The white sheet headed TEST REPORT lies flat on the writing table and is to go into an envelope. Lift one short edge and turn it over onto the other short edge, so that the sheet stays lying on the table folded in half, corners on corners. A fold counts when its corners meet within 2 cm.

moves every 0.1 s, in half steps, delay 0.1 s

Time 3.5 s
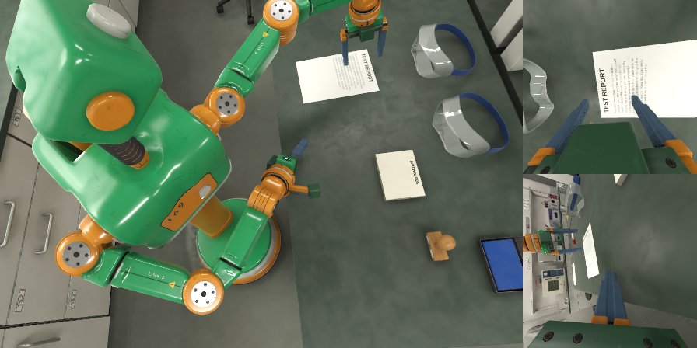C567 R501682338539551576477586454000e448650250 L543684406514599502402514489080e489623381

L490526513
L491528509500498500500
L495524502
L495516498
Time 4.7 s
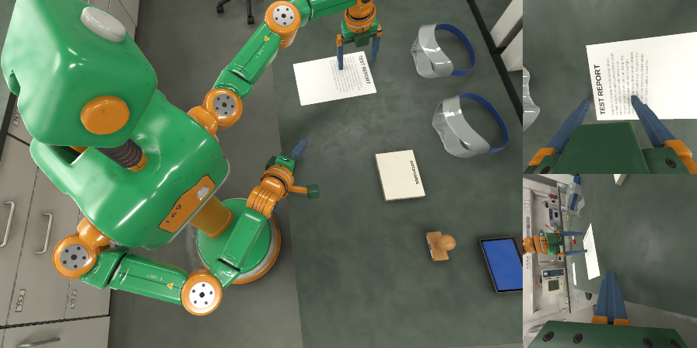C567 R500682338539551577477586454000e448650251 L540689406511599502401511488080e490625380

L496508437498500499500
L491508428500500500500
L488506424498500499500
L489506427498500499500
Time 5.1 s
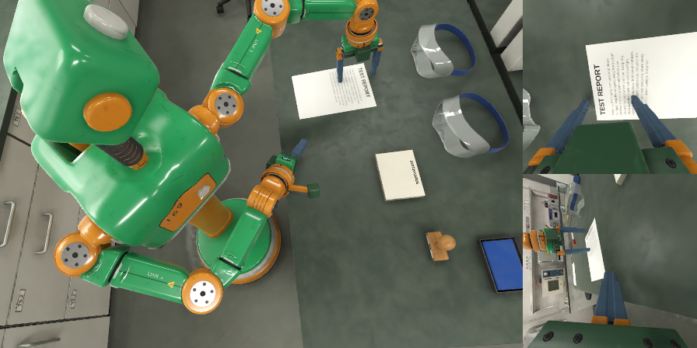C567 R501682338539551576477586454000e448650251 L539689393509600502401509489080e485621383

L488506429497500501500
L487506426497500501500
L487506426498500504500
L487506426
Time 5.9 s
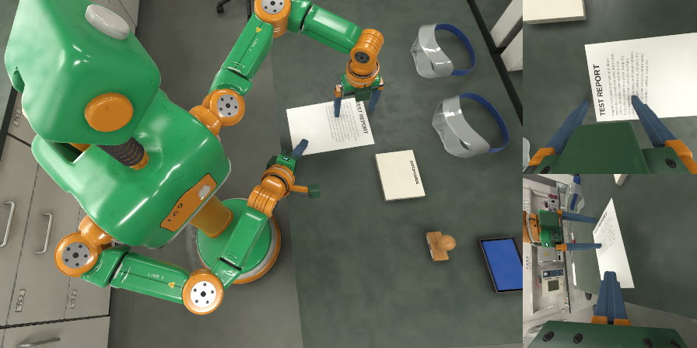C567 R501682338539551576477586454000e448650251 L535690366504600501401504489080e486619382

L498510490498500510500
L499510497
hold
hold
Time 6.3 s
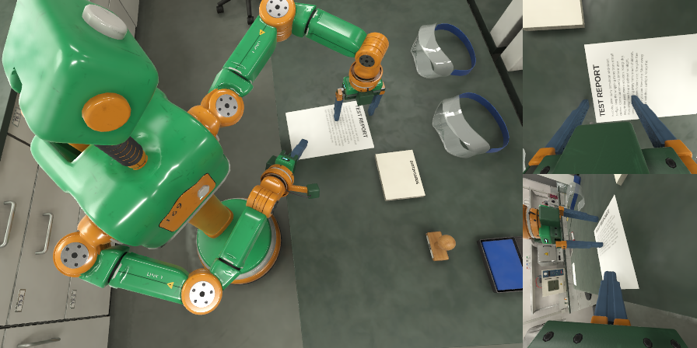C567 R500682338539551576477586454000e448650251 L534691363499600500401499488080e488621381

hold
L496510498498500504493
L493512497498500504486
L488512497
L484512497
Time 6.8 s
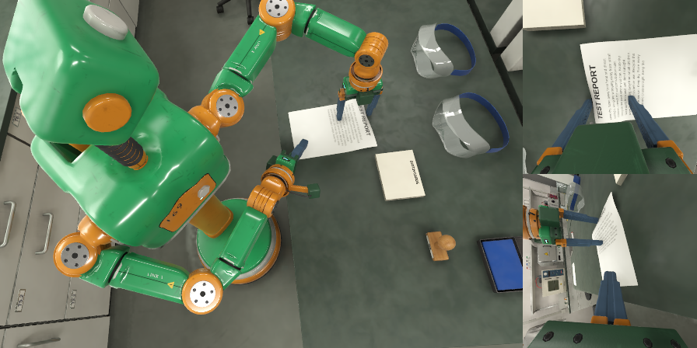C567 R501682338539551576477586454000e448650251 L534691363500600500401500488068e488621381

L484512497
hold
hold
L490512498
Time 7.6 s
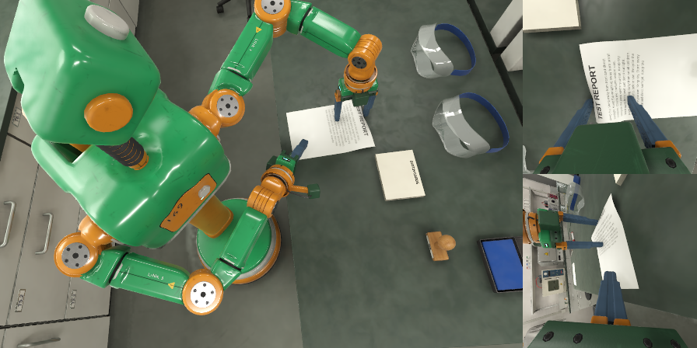C567 R501682338539551577477586454000e448650251 L532690363505600501401505488065e486619382

L498504499488502484500
hold
hold
L500500500500500500500
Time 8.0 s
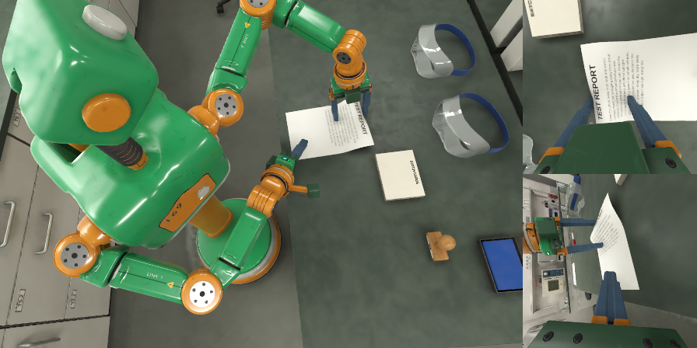C567 R500682338539551576477586454000e448650251 L532689363514599495401513489065e479616384

hold
hold
hold
hold
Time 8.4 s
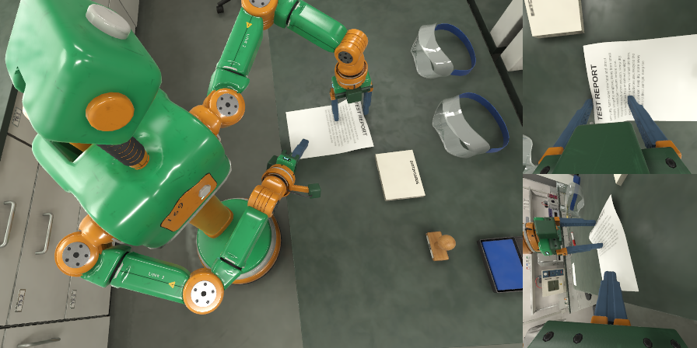C567 R501683338539551576477586454000e448650251 L532689363513599495401512489066e479616384

hold
L500504500494500493500
L503506499487502485500
L503504499476504480500
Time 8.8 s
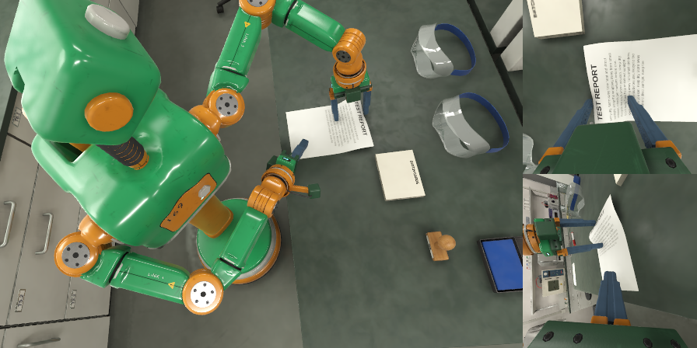C567 R501682338539551576477586454000e448650251 L532689363516598493402515489066e478616385

L503502499467506481500
L503502497464508482500
L503502497464510482500
L502502496470510480500
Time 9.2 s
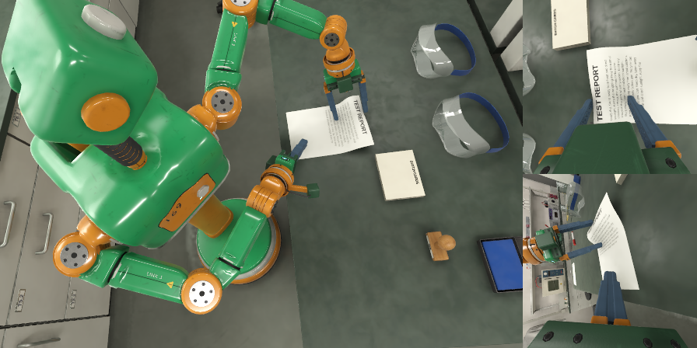C567 R500682338539551576477586454000e448650251 L532688363526592470404524489065e470618388

L502500496478508477500
L502500496490504474500
R502502501 L502498496499502469500
R500512509 L500498496504500467500
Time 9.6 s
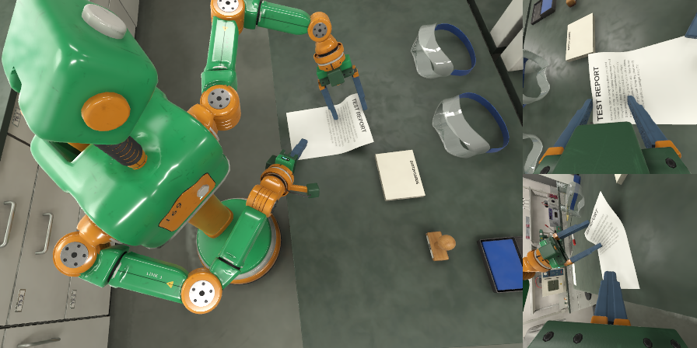C567 R500682338539551576477586454000e448650251 L531686364536583457407534489065e462624390

R500522515 L499500497503500469496
R501524513 L496500494502500470500e451508496
R504522506 L495502491501500474500e475468493
R502520501 L496504494501500483500e496460494
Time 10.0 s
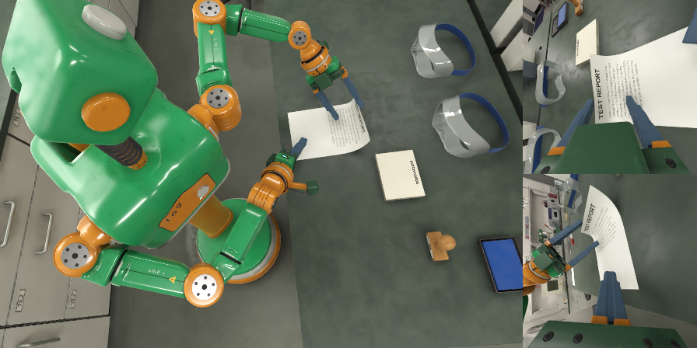C567 R500686341539551576477586454000e448652254 L530685363554573459417555490060e451626390

R501518498 L500506500501500494503
R502512496 L501508498501500498500
hold
R500502500
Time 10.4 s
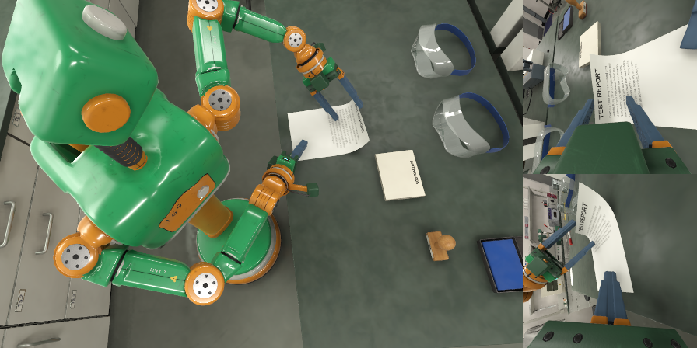C567 R500689341539551577477586454000e447654254 L530684363558571459420559490060e450621389

hold
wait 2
R501506498 L499506497500502509500
R501508498 L496502498501502518500
L496494498499500526500
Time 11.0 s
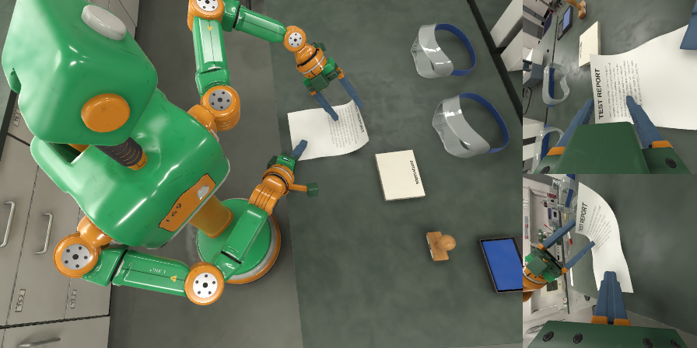C567 R500689341539551577477586454000e447654254 L530684363556572459419557490061e451620389

L494486499498500534500
L494486499498500539500
L494488499497500540500
L496490500495500540500
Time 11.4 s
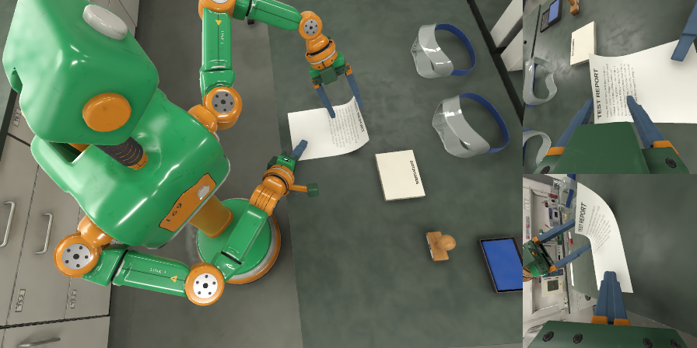C567 R500689341539550577477586455000e447654254 L529682363538582458408537489062e460614388

L496492498496502538500
L498494499496502538500
L500496500496500538500
L500498500496500538500
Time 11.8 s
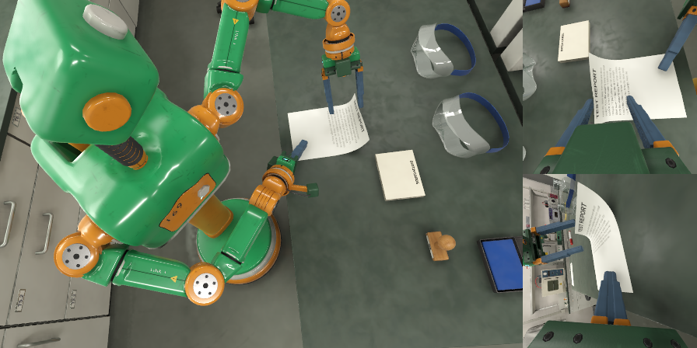C567 R500689341539550577477586455000e447654254 L528680363513588455401509489062e472613386

L500500500497500536500
L500506500498500528500
L500512500501500518500
L499512502515502511500
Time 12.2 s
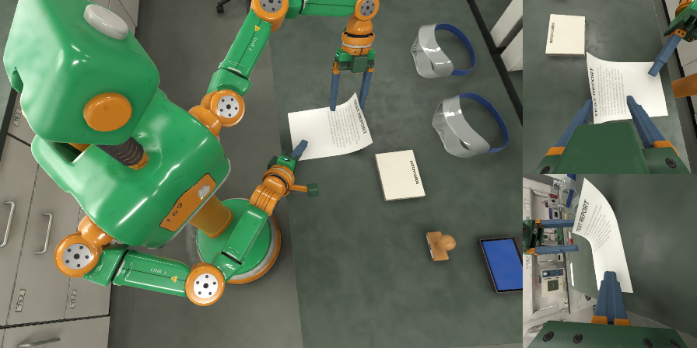C567 R500689341539550577477586455000e447654254 L529680363491587452402484489062e485618382

L498506504528506506487e512486488
L502504505536508503500
L509504509539508502484
L514504508539508502500
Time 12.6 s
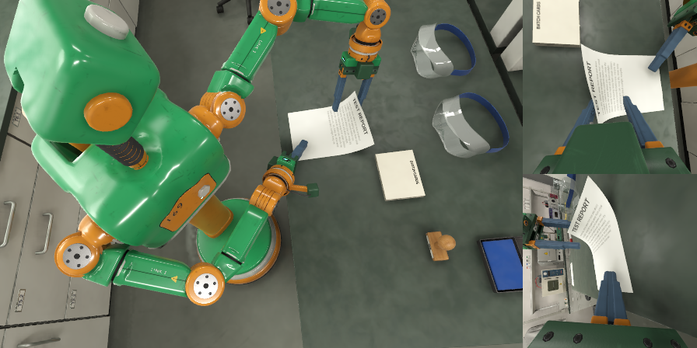C567 R500689341539550577477586455000e447654254 L529682364484593467403479489049e488616380

L516504509538508504484
L517504510537506501500
L518504508536506498482
L518502508535506496500e524524485
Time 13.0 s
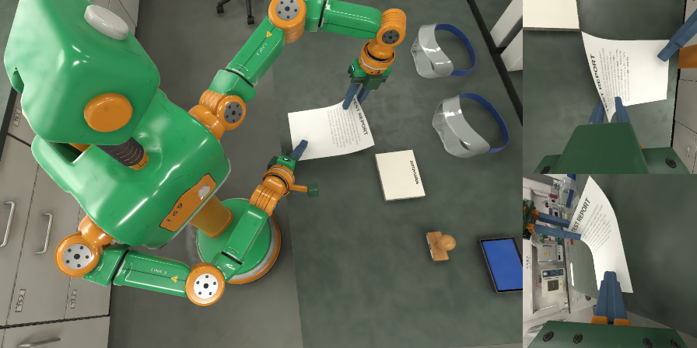C567 R500689341539550577477586455000e447654254 L532682365480598495403480489019e494619376

L518502508528504495500e522524486
R498510499 L511500505518502495500e510512493
L505496502507502494500
L501492503501502492500
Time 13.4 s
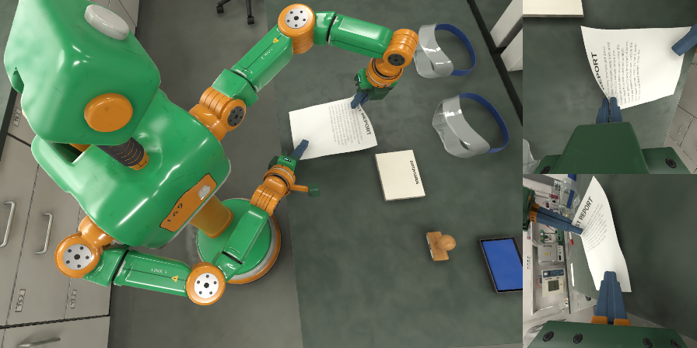C567 R501689341539550577477587455000e447654254 L535683366481597514402483488002e498623374

L495488502
L486480498498500495500
L475470493493500497500
L451460491488500497500
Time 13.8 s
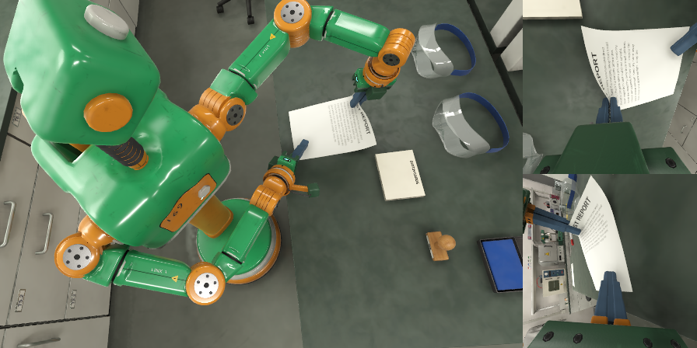C567 R501689341540550577478587456000e447654254 L534681366485598516402487488002e495618375

L432456489483500494500
L417460489481498494500
L415470490483498494500
L427482491487498499500
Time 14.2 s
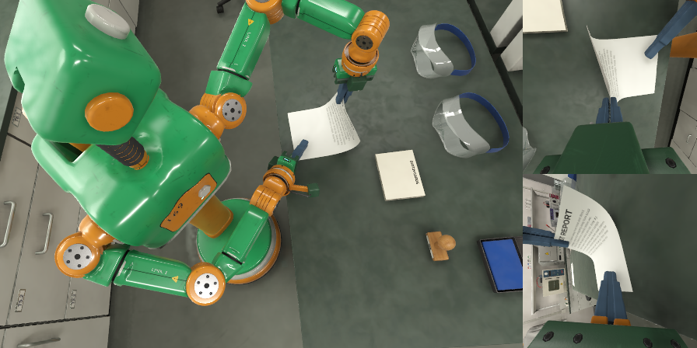C567 R501689341539550577478587456000e447654254 L522672364491599506401491489002e481607380

L446492493491498500500
L469498495
hold
hold
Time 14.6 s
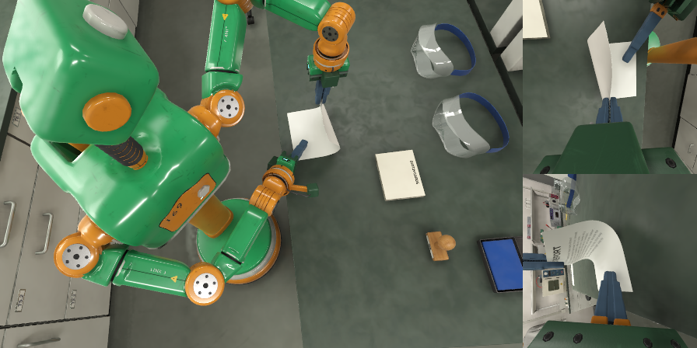C567 R500689341539550577478587455000e447654254 L511670362493600500401493489002e469604382

hold
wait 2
L502498501
L504498502
hold
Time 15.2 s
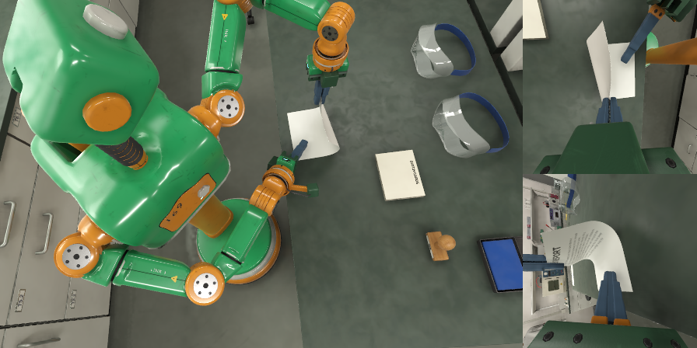C567 R500689341539550577478587455000e447654254 L511670362492600500401492489002e469604382

hold
hold
L481502498499500502520
L464504497
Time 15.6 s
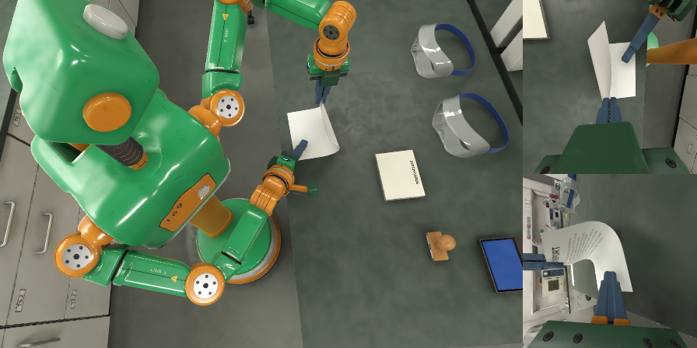C567 R500689341539550577477587455000e447654254 L511670363492600500401492489002e470604382

L457512498498500504500e472512509
R499508497 L461518500499500506500e481522513
R499502497 L467524501499500506497e486518511
R494494489 L472524498499500506500
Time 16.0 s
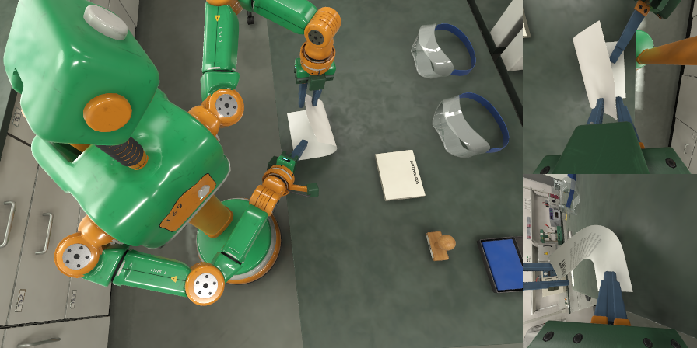C567 R500689341539550577477587455000e447654254 L504672362490599499401490489022e464606384

R479488458 L478520499
R466480430 L484514497
R466466430 L488508497
R479450449500498500500 L492506499
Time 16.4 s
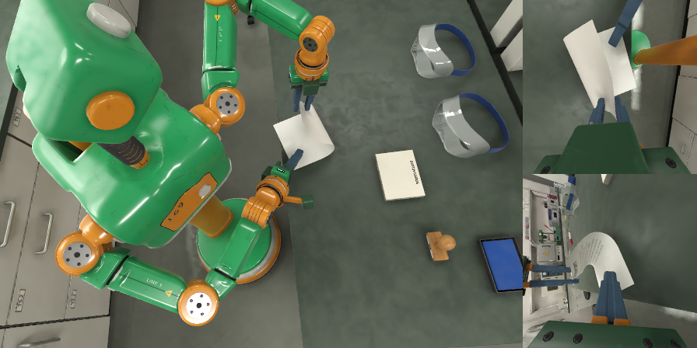C567 R496686331539551576477586454000e445653246 L499677362487599498402487489019e462607385

R504436482 L497504501500500500503
R525432513 L499504502
R540446542
R548466559 L496502500
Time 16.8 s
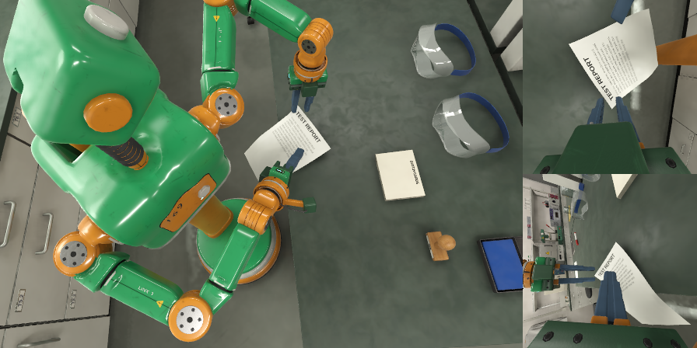C567 R497675328539551577477586454000e445645241 L499677362487599498402487488022e462607385

R544492559
R533514548
R519532531 L496500498
R507538514
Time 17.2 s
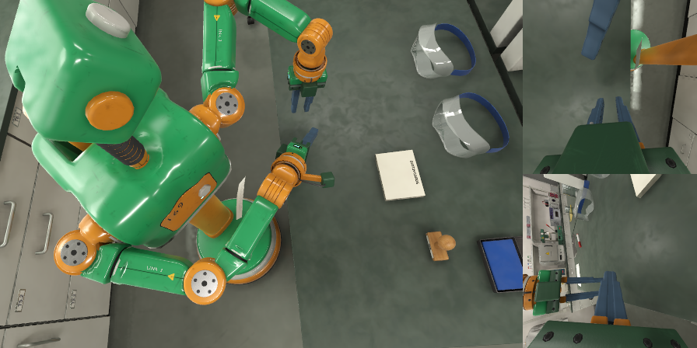C567 R507673341538552577477586454000e451643255 L499678363487599498402487489022e462607385

R501526503 L496502498
hold
hold
hold
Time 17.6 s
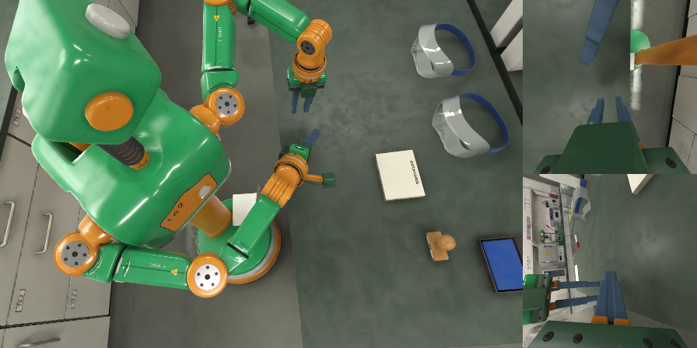C567 R508677342538551577477586454000e451646258 L498678362487599498402487489022e462607385

hold
hold
L496498500
hold
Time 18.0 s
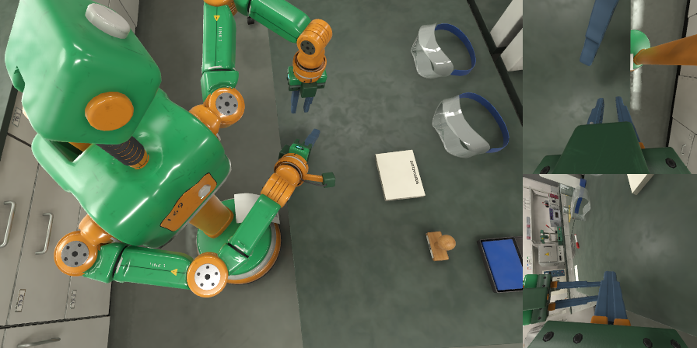C567 R508677342539551577477586454000e451646258 L498678362487599498402487489022e462607385

L496500498
hold
hold
hold
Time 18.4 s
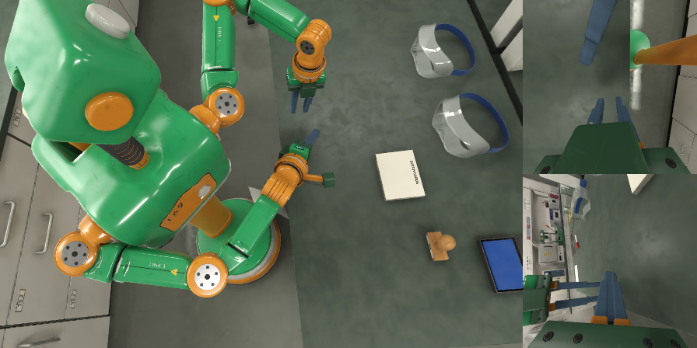C567 R508677342539551577477586454000e451646258 L498678362487599498402487489022e461607385

hold
hold
hold
hold
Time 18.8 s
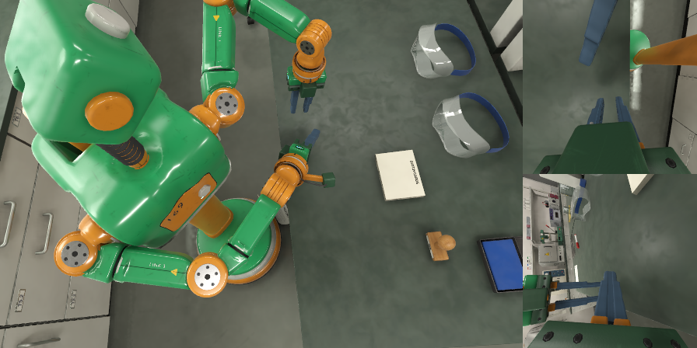C567 R508677342539551577477586454000e451646258 L498678362487599498402487489022e461607385

hold
hold
hold
hold
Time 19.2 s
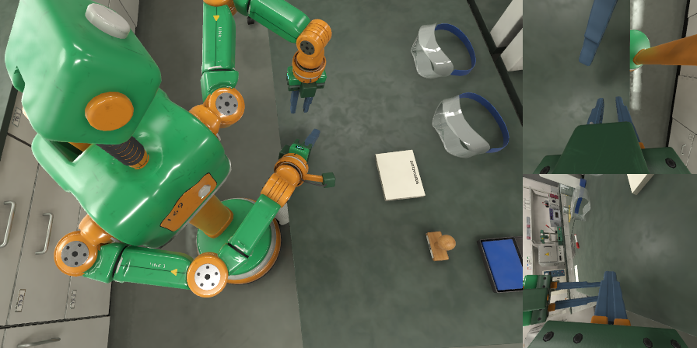C567 R508677342539551577477586454000e451646258 L498678362487599498402487489022e461607385

R493494486499502502500 L491502511505498504500
R487490470497502501500 L483504523507496508500
R482484452495502502500 L475506537512492512500
R478480442495502502500 L469506550515490515503
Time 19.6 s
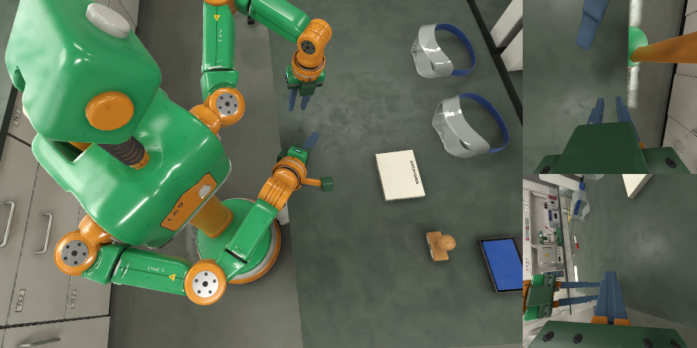C567 R507676338539553576476585453000e451645255 L496679366483599501402483486022e461606385

R477476435494502504500 L467504555518490519500
R475478434494502504500 L464502556518492519500
R472480435494502504500 L463500558518492519500
R470480436494500504500 L463498558518492519500
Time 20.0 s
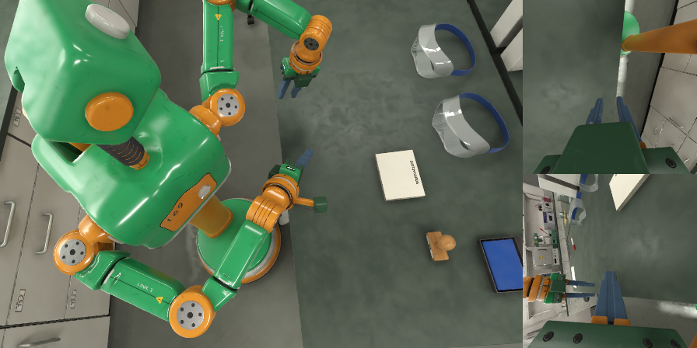C567 R502671324540556573473583451000e447641243 L489680377470595511407473477025e462605384

R470482436494500504500 L460496559520492520500
R468484435494500504500 L458496560520494520503
R465484436494500504500 L453496560519496522500
R464484438494498504500 L451496561519498522500
